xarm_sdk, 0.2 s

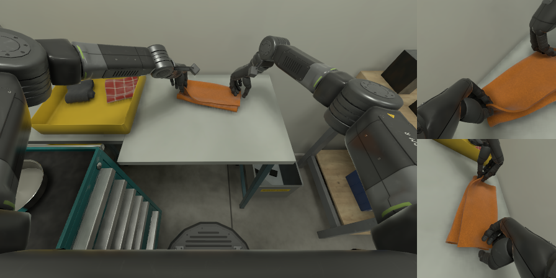R 641 -130 26, -8 -11 -99, 57 81 -14, 20, tips 15 29 124, 21 64 125, 4 64 125, -12 65 122, -28 67 110. L 653 105 46, 7 -2 -100, -98 20 -7, 0, tips 15 -37 126, 22 -53 126, 3 -51 127, -13 -47 122, -28 -49 109. Base. Head 0 55. Camera 73 0 533, 56 0 -83, 0 -100 0
right.set_servo_cartesian([640.7, -130.2, 25.6, -172.1, -0.2, 145.0])
right.set_gripper_position(177)
right.move_thumb(14.9, 29.3, 124.0)
right.move_index(20.6, 64.2, 125.1)
right.move_middle(3.9, 64.4, 125.3)
right.move_ring(-12.4, 65.0, 121.7)
right.move_little(-27.8, 67.4, 109.5)
left.set_servo_cartesian([652.9, 105.0, 46.5, -176.0, -0.3, -101.7])
left.set_gripper_position(0)
left.move_thumb(15.1, -37.3, 125.5)
left.move_index(22.0, -52.6, 126.3)
left.move_middle(3.1, -51.2, 126.5)
left.move_ring(-12.7, -47.2, 121.8)
left.move_little(-27.5, -48.8, 109.5)
base.move(0.0, 0.0, 0.0)
head.move(0.1, 55.0)

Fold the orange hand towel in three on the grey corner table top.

right.set_servo_cartesian([640.8, -130.4, 24.3, -172.0, -0.2, 145.0])
right.set_gripper_position(189)
right.move_thumb(15.0, 29.1, 124.0)
right.move_index(21.1, 65.4, 126.0)
right.move_middle(3.8, 66.2, 125.5)
right.move_ring(-12.4, 65.2, 121.7)
right.move_little(-27.7, 67.2, 109.5)
left.set_servo_cartesian([652.4, 105.9, 43.3, -175.1, -0.1, -101.7])
left.move_thumb(16.9, -60.5, 116.8)
left.move_index(20.2, -40.1, 121.4)
left.move_middle(4.7, -44.1, 122.7)
left.move_ring(-12.7, -47.8, 121.5)
left.move_little(-27.0, -49.3, 109.4)
base.move(0.1, 0.0, 0.0)
